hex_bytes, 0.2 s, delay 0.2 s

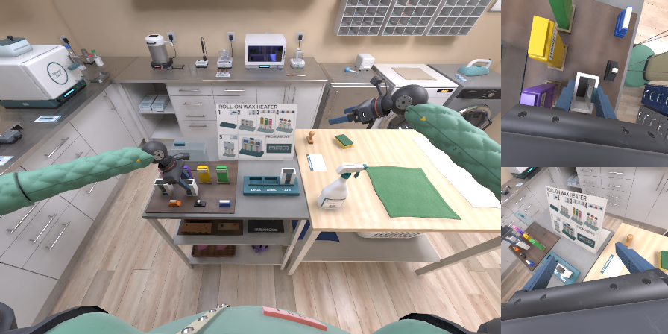R 346 410 635, -58 60 55, 72 6 69, 110. L -283 685 518, 38 93 -1, -1 -1 -100, 36. Base. Camera 1672, 0 74 67, 100 0 0

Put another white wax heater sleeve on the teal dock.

8008008008008008000008C07F3730800800800C8E800800800
